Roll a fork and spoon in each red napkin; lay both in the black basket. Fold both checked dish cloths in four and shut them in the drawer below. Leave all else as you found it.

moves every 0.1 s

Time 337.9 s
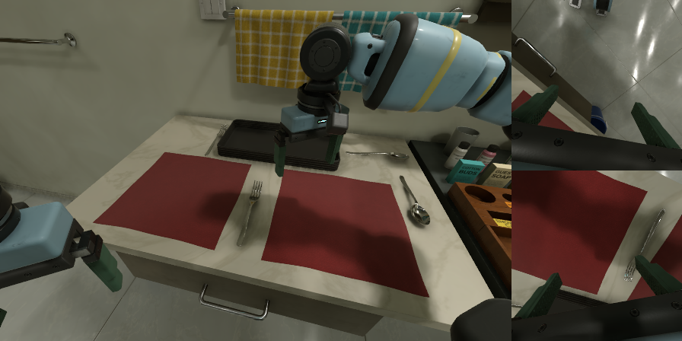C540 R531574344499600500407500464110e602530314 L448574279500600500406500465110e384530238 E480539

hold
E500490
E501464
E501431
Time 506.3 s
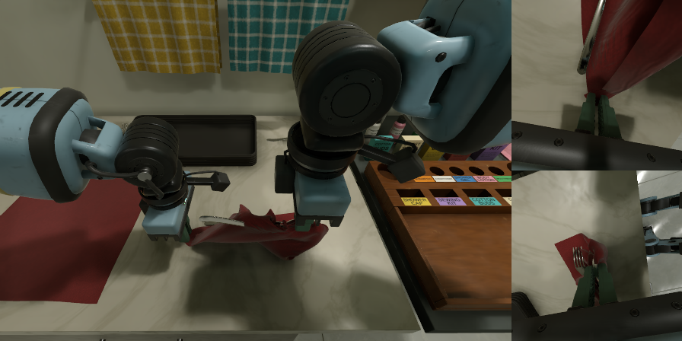C546 R523576298501600501497501400008e599514288 L471604308499600500499500400007e400529286 E500545

hold
hold
hold
hold
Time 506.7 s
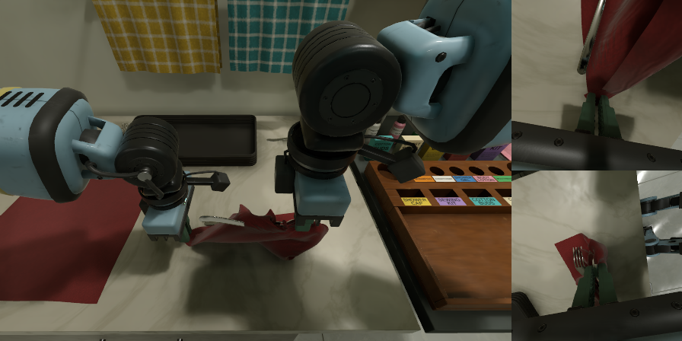C546 R523576298501600501497501400008e599514288 L471604308499600500499500400007e400529286 E500545

hold
hold
hold
hold
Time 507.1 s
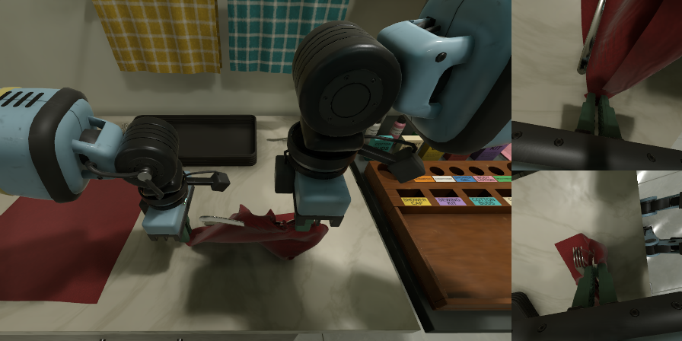C546 R523576298501600501497501400008e599514288 L471604308499600500499500400007e400529286 E500545

hold
hold
hold
hold
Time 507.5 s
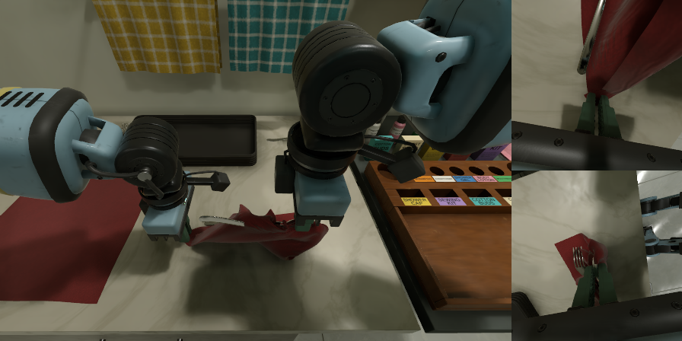C546 R523576298501600501497501400008e599514288 L471604308499600500499500400007e400529286 E500545

hold
hold
hold
hold
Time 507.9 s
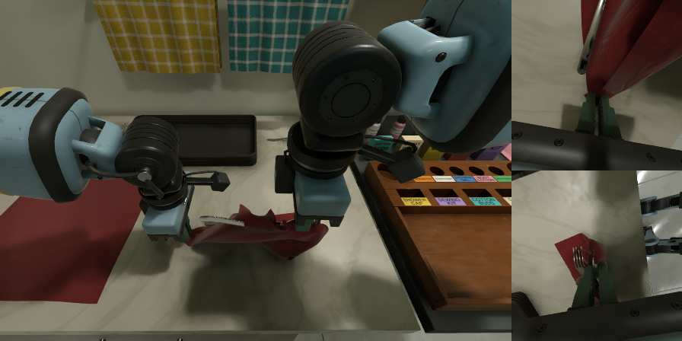C546 R523576298501600501497501400008e599514288 L471604308499600500499500400007e400529286 E500545

hold
hold
hold
hold
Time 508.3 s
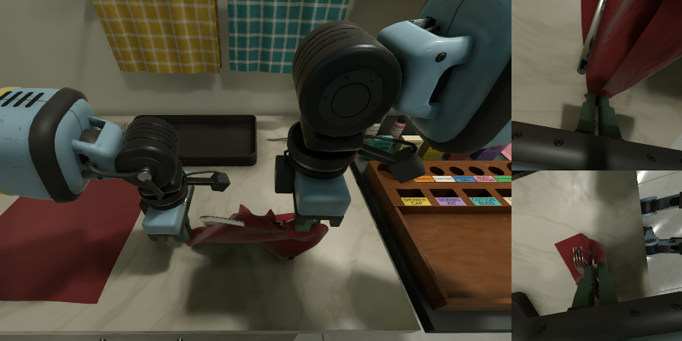C546 R523576298501600501497501400008e599514288 L471604308499600500499500400007e400529286 E500545

R501500500499500499500
L497507499
L497509499
hold
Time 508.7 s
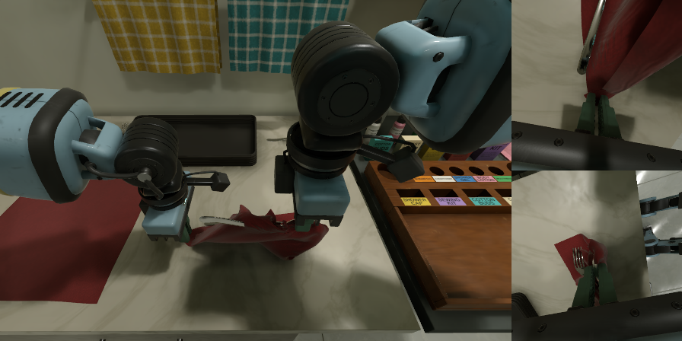C546 R523576298501600501497501400008e599514288 L471604308499600500499500400007e400529286 E500545

L497510499
hold
hold
hold
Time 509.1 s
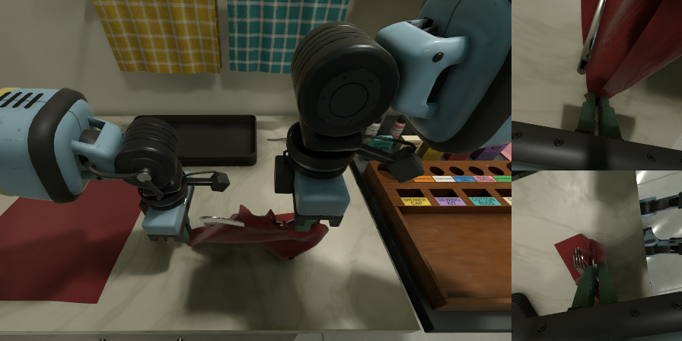C546 R523576298501600501497501400008e599514288 L471604308499600500500500400007e400529286 E500545

hold
R501499501
R501497501
R502495501
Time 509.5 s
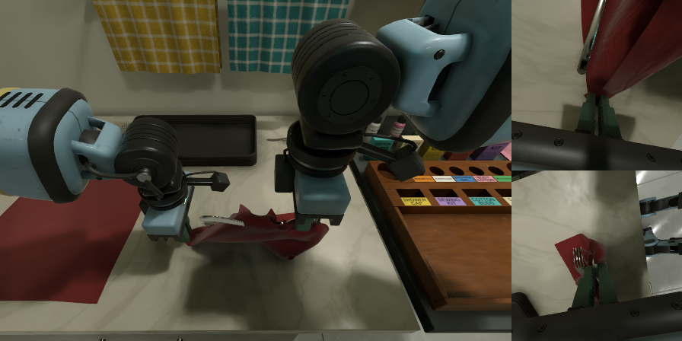C546 R523575298501600500497501400008e599514288 L471604308499600500500500400007e400529286 E500545

R502494500
R502493500
R502493501
R502493501
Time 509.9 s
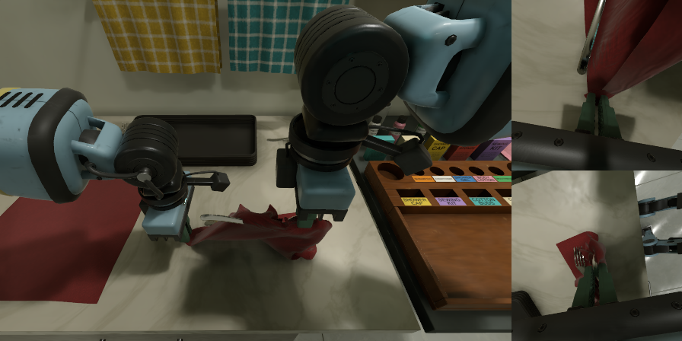C546 R523573298501600501497501400008e599513288 L471604308499600500500500400007e400529286 E500545

R502492501
R503492500
R503492500
R503493500
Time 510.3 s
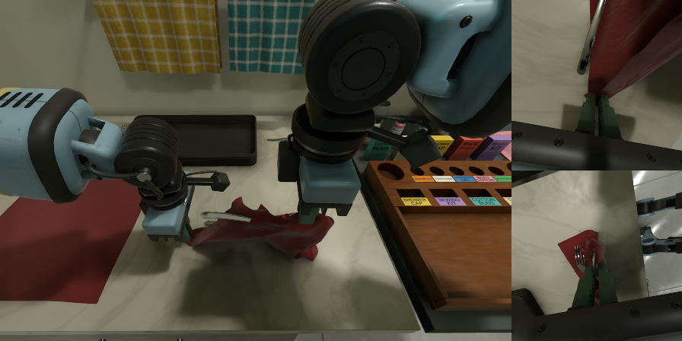C546 R523570298501600501497501400008e600512287 L471604308499600500499500400007e400529286 E500545

R503493501
R503493501
R500501500500500500500
R500504500
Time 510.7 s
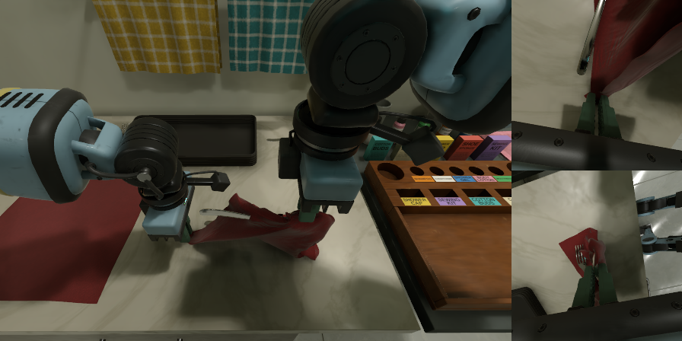C546 R523570298500600501496501400008e600512287 L471604308499600500499500400007e400529286 E500545

R502502500499499499500
hold
hold
hold
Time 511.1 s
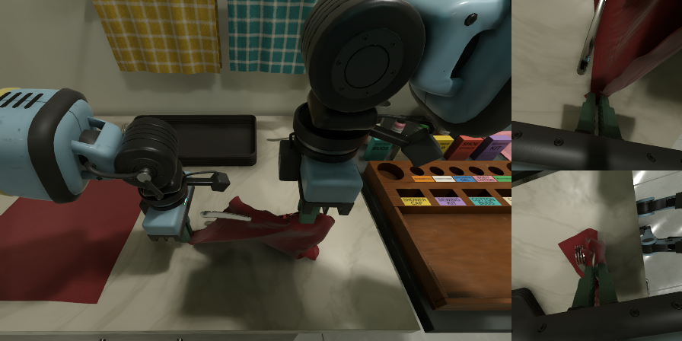C546 R523570298500600501497501400008e600513287 L471604308499600500499500400007e400529286 E500545

hold
hold
hold
hold
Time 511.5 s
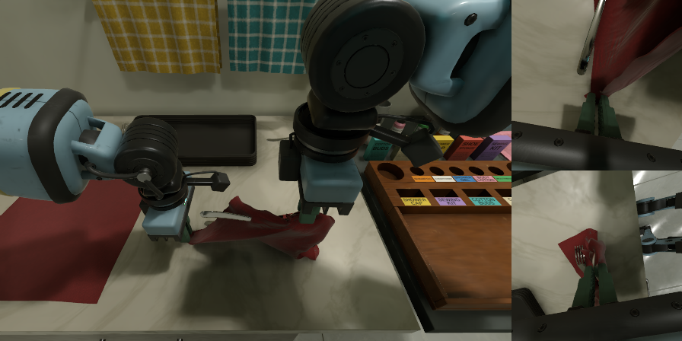C546 R523570298500600501497501400008e600513287 L471604308499600500499500400007e400529286 E500545

R498499505503500499500
R495499508506500498500
R493500509508499498500
R493500510508499499500
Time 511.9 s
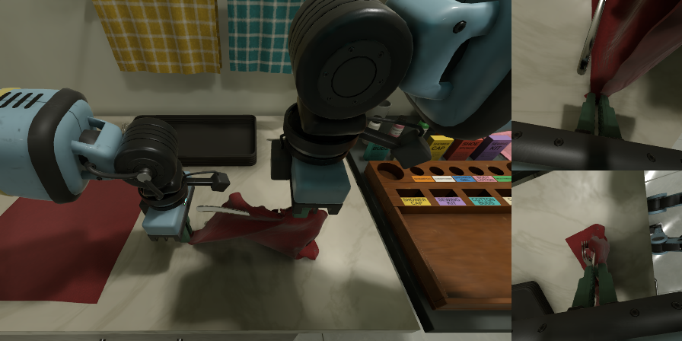C546 R521570301501599510497510401007e598511287 L471604308499600500499500400007e400529286 E500545

R493500511508500500500
R492501511508500500500
R491501510509500499500
R491500510509500499500
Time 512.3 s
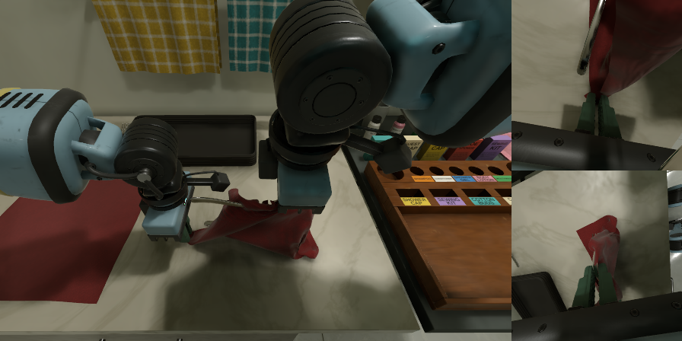C546 R518570305502597523497523403007e594509288 L471604308499600500499500400007e400529286 E500545

R492498511510500500500
R493497512511499500500e492491498
R492496513511499499500
R491496513511500500500e492499502
